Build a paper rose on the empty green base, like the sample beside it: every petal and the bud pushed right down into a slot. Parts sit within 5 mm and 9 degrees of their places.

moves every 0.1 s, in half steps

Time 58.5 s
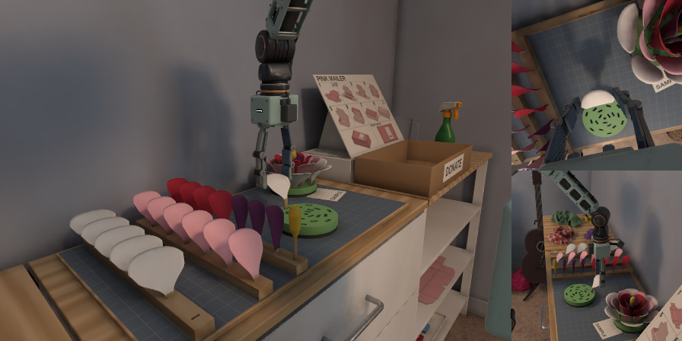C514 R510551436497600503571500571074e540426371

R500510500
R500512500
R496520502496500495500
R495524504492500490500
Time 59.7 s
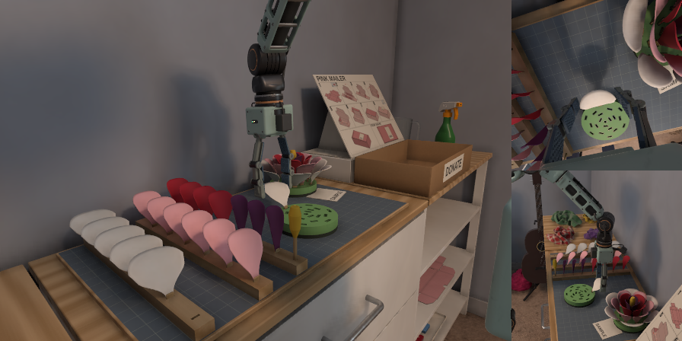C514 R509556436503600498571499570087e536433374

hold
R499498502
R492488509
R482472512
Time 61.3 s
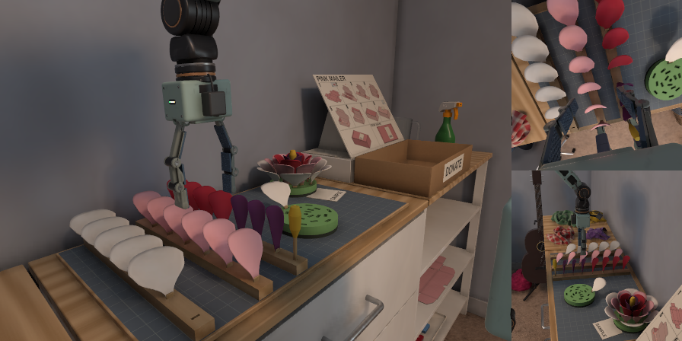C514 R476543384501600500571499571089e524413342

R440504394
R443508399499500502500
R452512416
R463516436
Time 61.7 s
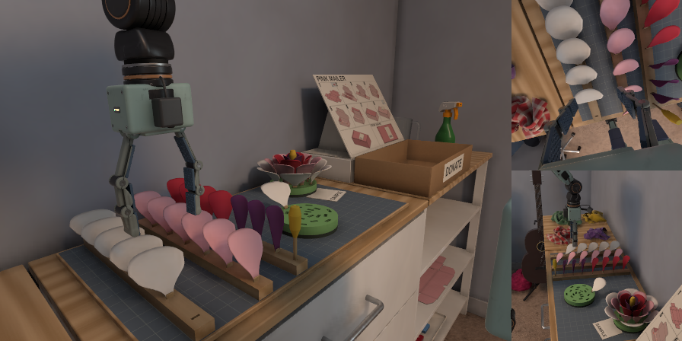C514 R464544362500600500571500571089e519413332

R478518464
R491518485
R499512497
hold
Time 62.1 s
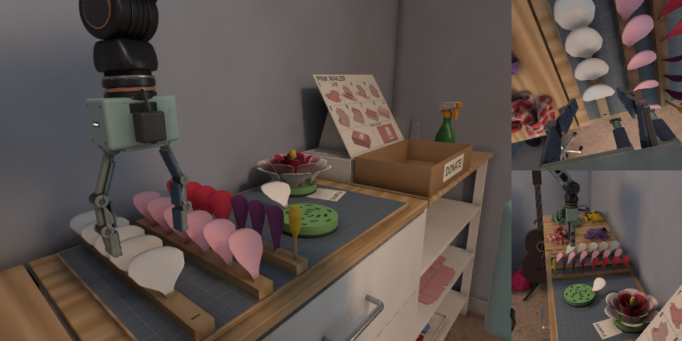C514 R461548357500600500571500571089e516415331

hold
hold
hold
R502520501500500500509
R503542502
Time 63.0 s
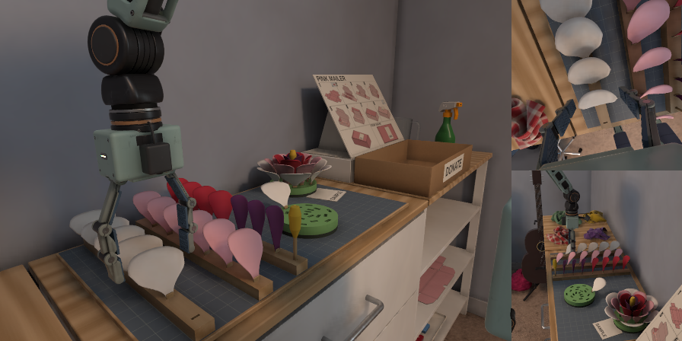C514 R461558358500600500571500571098e511420334

hold
hold
hold
R500500500500498500475
hold
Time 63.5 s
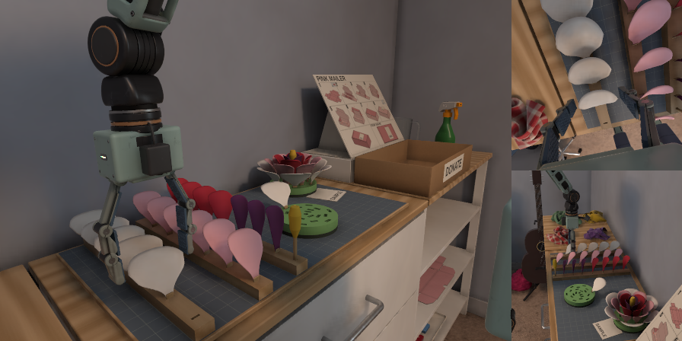C514 R461558358500600500570500571091e511420333

hold
hold
hold
hold
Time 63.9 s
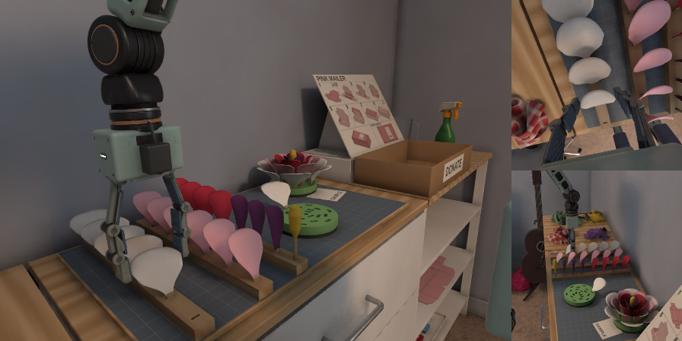C514 R461557358500600500570500571076e512420333

hold
R500500500
R500496500
R500496500500502500496
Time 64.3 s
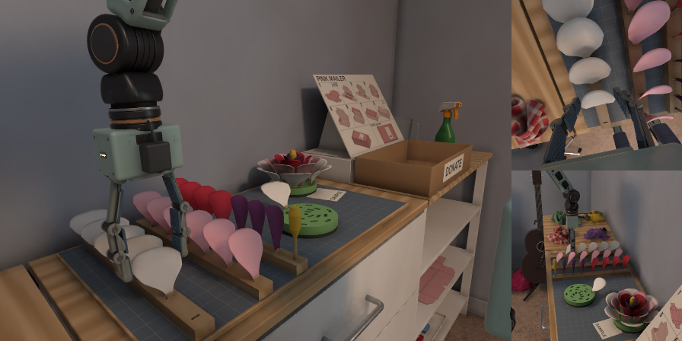C514 R461557358500600500570500571074e512420333

hold
R500500500500500500496
R500500500500500500490
R500500500500500500510
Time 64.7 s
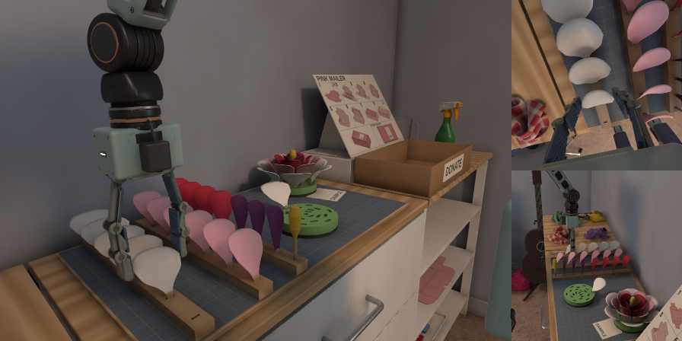C514 R461557358500600500571500571069e512419333

hold
hold
hold
R500500500500500500491
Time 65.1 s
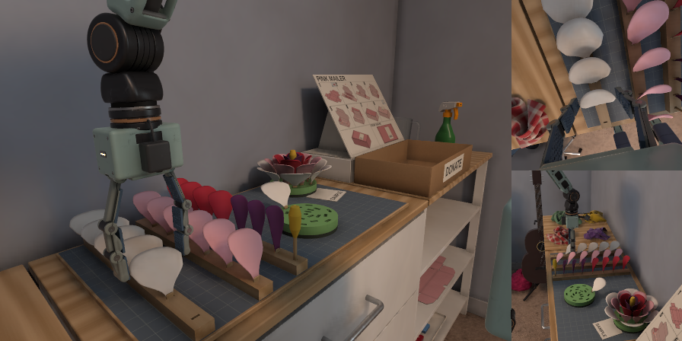C514 R461557358500600500570500571082e512420333

hold
hold
hold
R500502500500500500493
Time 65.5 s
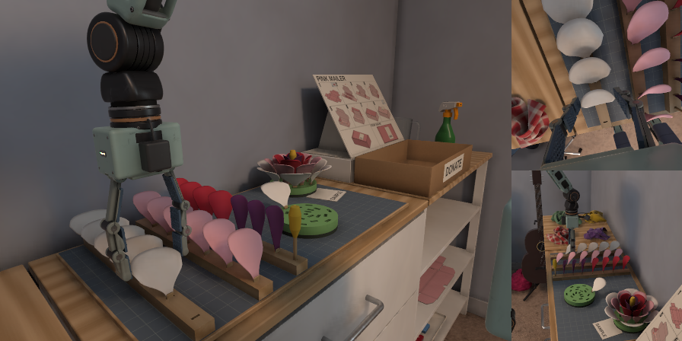C514 R461557358500600500570500571075e512419333

hold
R500502500
R500502500500500500490
R500502500500500500490
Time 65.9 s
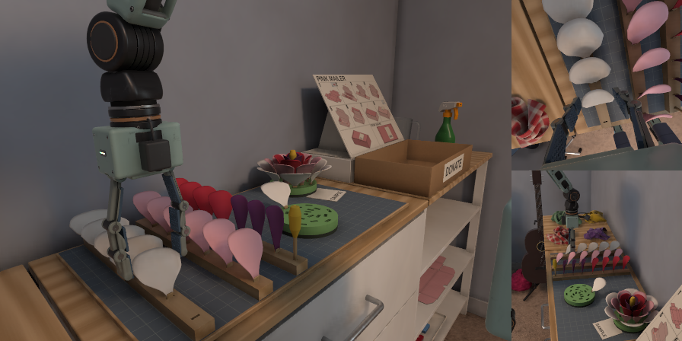C514 R461556358500600500570500571071e512419333

hold
R500502500502500501505
hold
R500502500500500500500
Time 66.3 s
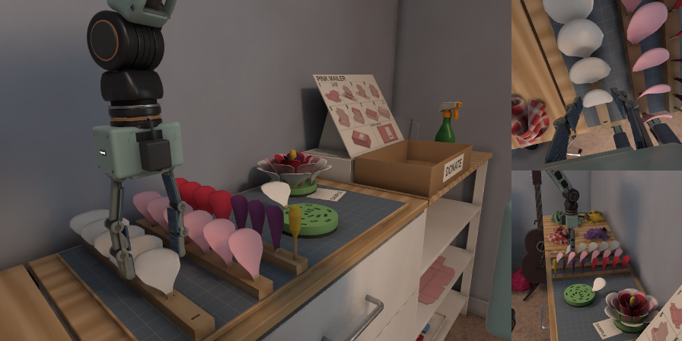C514 R461556358500600500570500571066e512419333

hold
hold
hold
hold
R500498500500500500497
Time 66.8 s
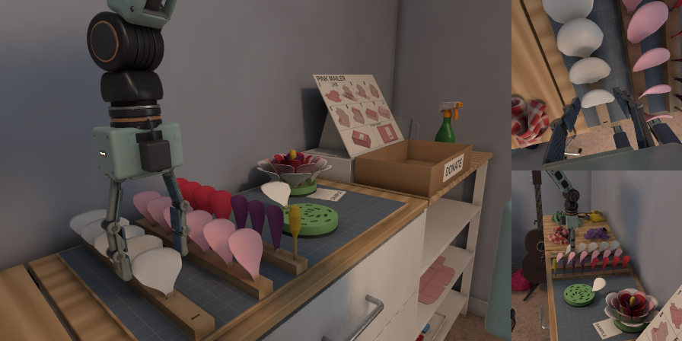C514 R461557358500600500570500571075e512419333

hold
hold
hold
hold
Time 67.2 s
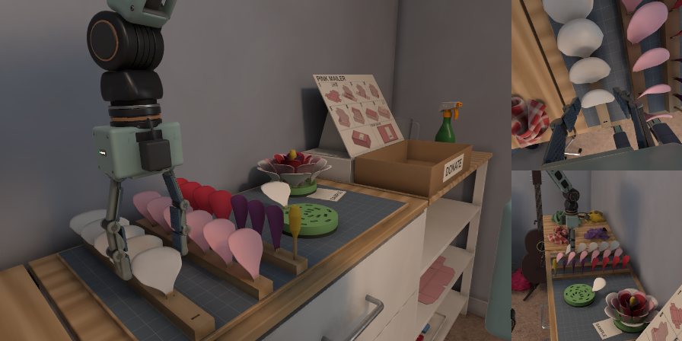C514 R461556358500600500570500571075e512419333

hold
hold
hold
R500498500
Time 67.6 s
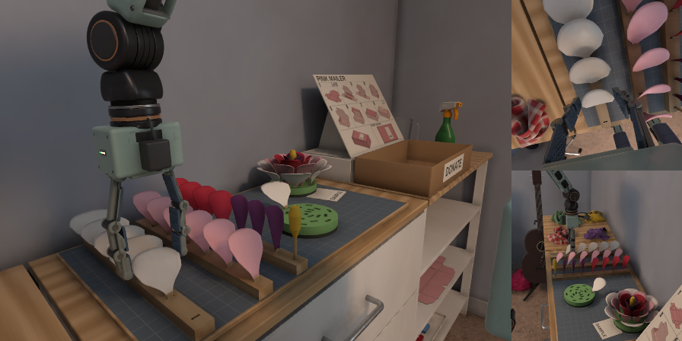C514 R461556358500600500570500571073e512419333

hold
R502498501
hold
hold
hold
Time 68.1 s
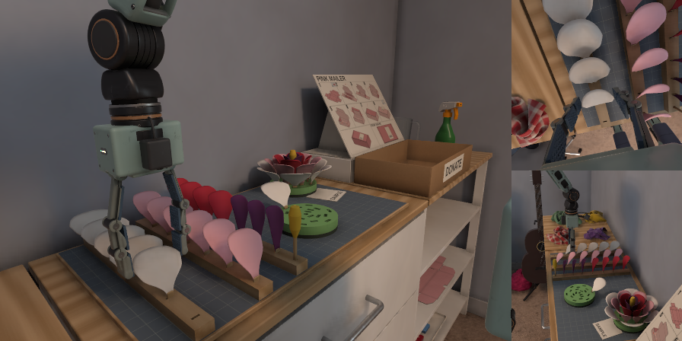C514 R461556358500600500570500571073e512419333

R498482499
R500460500
R504432505500494500500
R512410515500486500500
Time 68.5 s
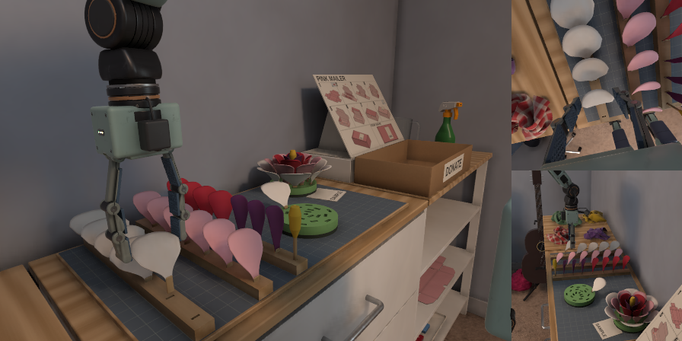C514 R462550358500600500570500571072e517414331

R525404535500476500500e556454494
R539414554500466500500
R553440572500458500500
R562464585500454500500
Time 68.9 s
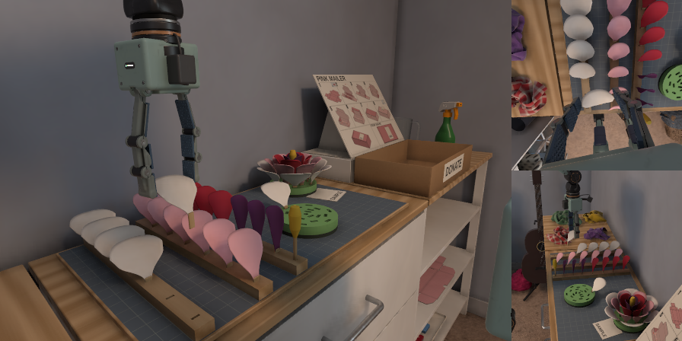C514 R470530369499600501550500587072e529406333

R566482590500452500500
R567494591500450500500
R567500591499450502500
R565504592499452502500
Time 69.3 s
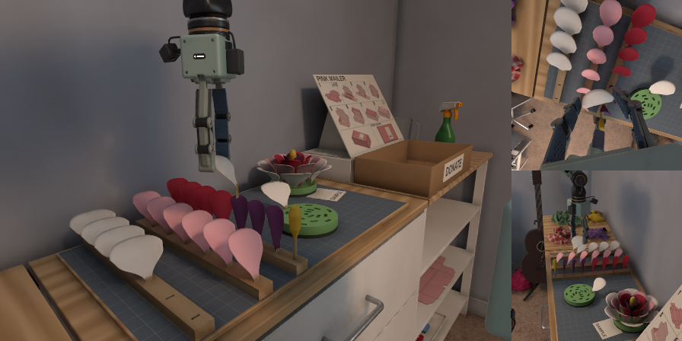C514 R484527389498600500515500599073e538405342

R566510593500454500500
R564522589502456501500
R560544581502460501500
R549564567502468501500
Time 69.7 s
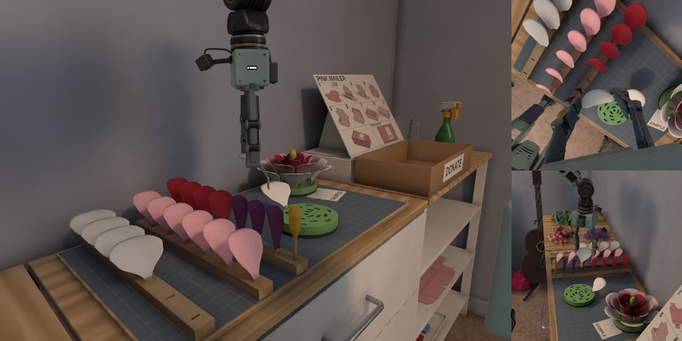C514 R498532408497600499483500598073e544409354

R529572540500480500500
R512564518
R502544504
R502526501
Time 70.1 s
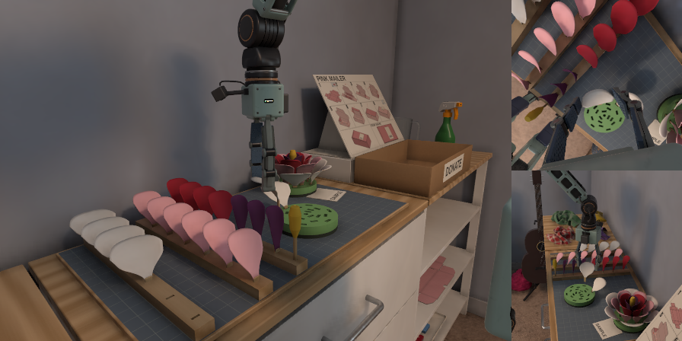C514 R502546414497600499474501597072e543416363

R500512500
hold
hold
hold
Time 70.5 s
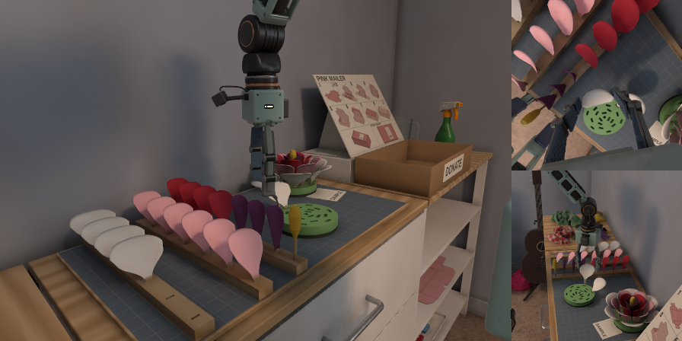C514 R502547414497600499474500597073e542417364

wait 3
R506506502
R511512502
R509514501
R502512501
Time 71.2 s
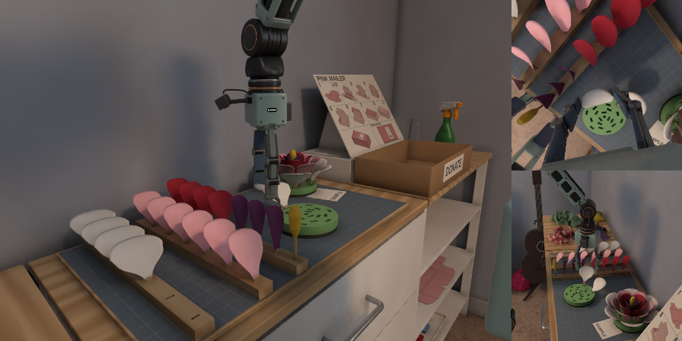C514 R504549414497600499474500597073e543418365

R500510500
R500508500
R500508500
R498512499
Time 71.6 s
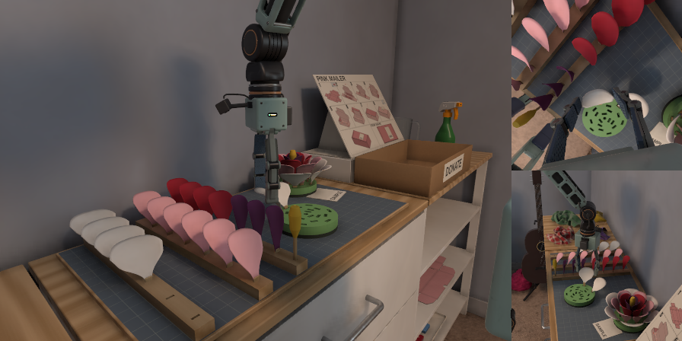C514 R504551414497600499474500597073e542419366

R494520498504498493500
R492526497507498485500
R492520497505500489500
hold
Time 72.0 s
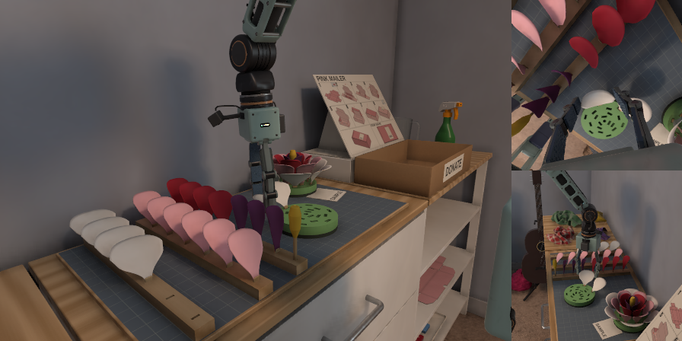C514 R502555414504600502474499596075e536421365

hold
hold
R500502500500500500514
hold
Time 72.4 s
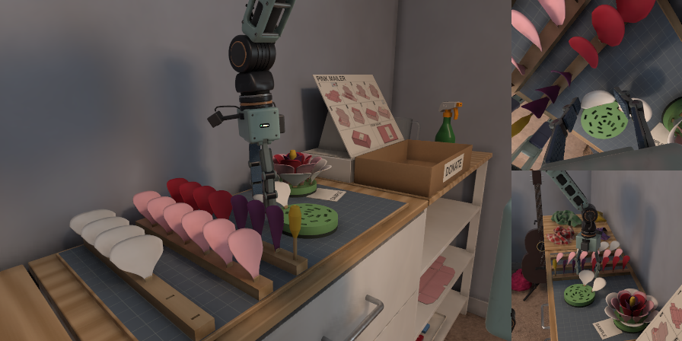C514 R502556414504600502473499596076e536422365

hold
hold
R497492498
R484478495
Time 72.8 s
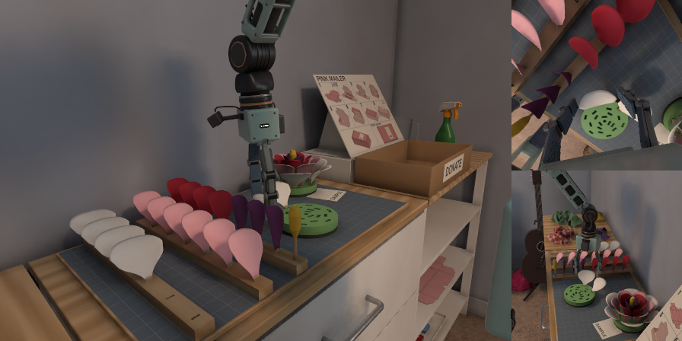C514 R502555414504600502474499596089e536421364

R473456487500506500500
R463430476500518500500
R449430458499532502500
R428454435499544502500
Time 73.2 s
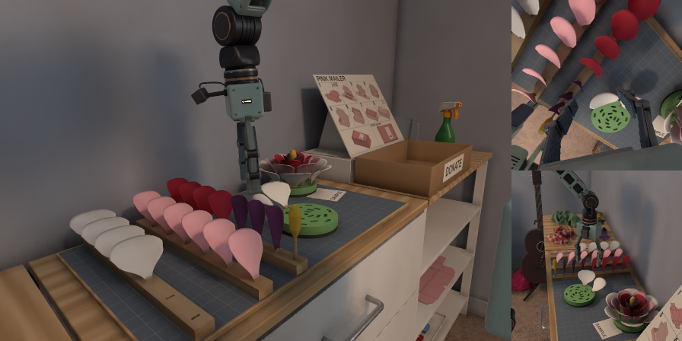C514 R494543408503600502487499599089e535415357

R415482421499552502500
R411494421499558502500
R409498420501562503500
R410502418501562503500
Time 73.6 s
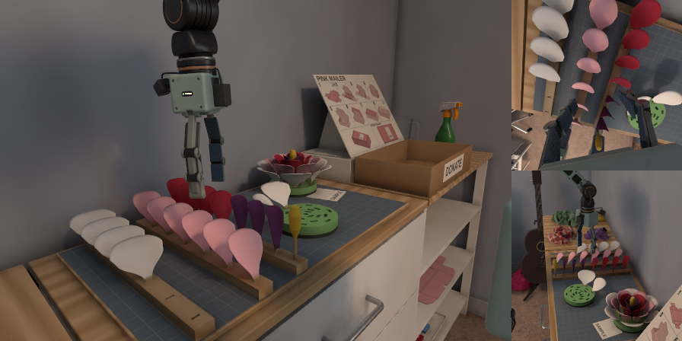C514 R475540391502600500529499596089e525415346

R413504420501558503500
R411508421501554503500
R417516425501546503500
R434526441502532501500
